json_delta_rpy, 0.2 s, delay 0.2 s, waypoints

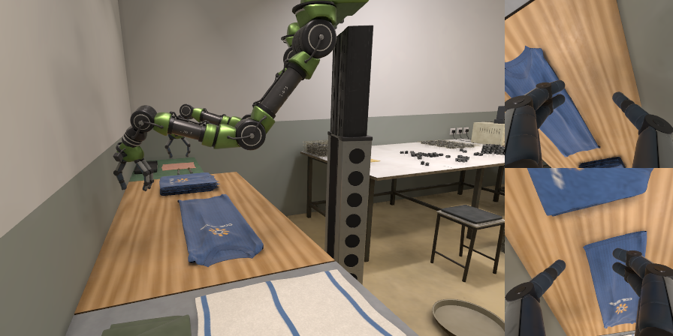R 707 -279 1039, -3 0 -100, -98 -19 3, 69, tips 0 -44 146, 12 43 147, -12 43 147. L 702 316 1038, -3 0 -100, 98 -19 -3, 70, tips 0 44 146, 12 -43 147, -12 -43 147. Base. Camera 281 1262 1308, 2 -97 -22, -100 -1 -2

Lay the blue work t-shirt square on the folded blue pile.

{"right": {"position": {"x": -2.9, "y": 0.4, "z": -2.9}, "rotation": {"roll": -1.8, "pitch": 0.0, "yaw": 2.0}, "thumb": {"thumb_x": 0.0, "thumb_y": -0.3, "thumb_z": 0.0}, "index": {"index_x": 0.0, "index_y": 0.4, "index_z": 0.0}, "middle": {"middle_x": 0.0, "middle_y": 0.4, "middle_z": 0.0}}, "left": {"position": {"x": -1.4, "y": -3.0, "z": -1.9}, "grip": 0.56, "thumb": {"thumb_x": 0.0, "thumb_y": -0.4, "thumb_z": 0.0}, "index": {"index_x": 0.0, "index_y": -0.4, "index_z": 0.0}, "middle": {"middle_x": 0.0, "middle_y": -0.4, "middle_z": 0.0}}, "base": {"forward": -0.2, "left": -0.5, "turn_left": 0.0}}
